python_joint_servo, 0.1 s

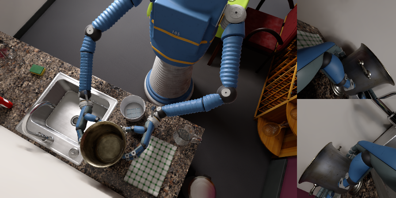R joints 69 31 84 51 -133 29 123, 964 -141 1031, 22 97 -4, 97 -22 0, 127, tips 27 3 198, 37 157 198, 7 155 199, -22 145 193. L joints 75 24 70 79 148 -52 -147, 928 14 1033, 64 -77 -4, -77 -64 0, 128, tips 27 -1 198, 36 -156 199, 6 -154 199, -22 -145 194. Torso joints 352. Camera 1021 230 2220, -33 -16 -93, -45 89 1
right.servo_j([1.199, 0.540, 1.470, 0.897, -2.328, 0.504, 2.151])
right.gripper.move(0.127)
right.move_thumb(0.027, 0.003, 0.198)
right.move_index(0.037, 0.157, 0.198)
right.move_middle(0.007, 0.155, 0.199)
right.move_ring(-0.022, 0.145, 0.193)
left.servo_j([1.302, 0.413, 1.228, 1.386, 2.581, -0.912, -2.561])
left.gripper.move(0.128)
left.move_thumb(0.027, -0.001, 0.198)
left.move_index(0.036, -0.156, 0.199)
left.move_middle(0.006, -0.154, 0.199)
left.move_ring(-0.022, -0.145, 0.194)
torso.move(0.352)

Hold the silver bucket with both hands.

right.servo_j([1.218, 0.525, 1.420, 0.825, -2.387, 0.583, 2.252])
right.gripper.move(0.114)
right.move_thumb(0.026, 0.006, 0.198)
right.move_index(0.037, 0.146, 0.200)
right.move_middle(0.007, 0.147, 0.199)
right.move_ring(-0.022, 0.144, 0.193)
left.servo_j([1.310, 0.454, 1.219, 1.415, 2.533, -0.882, -2.532])
left.gripper.move(0.114)
left.move_thumb(0.026, -0.007, 0.199)
left.move_index(0.037, -0.146, 0.200)
left.move_middle(0.007, -0.147, 0.200)
